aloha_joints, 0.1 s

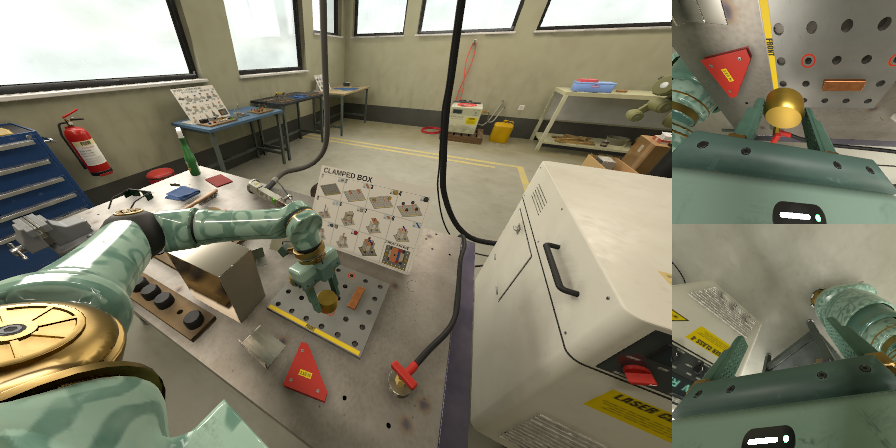R joints 49 120 -52 129 -101 84 -75, 267 -480 252, -1 0 -100, -91 42 1, 110. L joints 64 64 -69 114 -117 89 98, 413 248 129, -6 -34 -94, 98 -18 0, 52. Torso joints 306. Base. Head 33 37. Camera 152 48 605, 67 44 -60, 55 -84 0
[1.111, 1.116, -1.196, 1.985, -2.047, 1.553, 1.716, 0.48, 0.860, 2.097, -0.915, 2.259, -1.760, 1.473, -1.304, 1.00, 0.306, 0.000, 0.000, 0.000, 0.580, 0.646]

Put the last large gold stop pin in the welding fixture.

[1.154, 0.903, -1.256, 1.761, -2.091, 1.585, 1.586, 0.38, 0.862, 2.097, -0.917, 2.259, -1.758, 1.471, -1.306, 1.00, 0.306, 0.000, 0.000, 0.000, 0.580, 0.646]
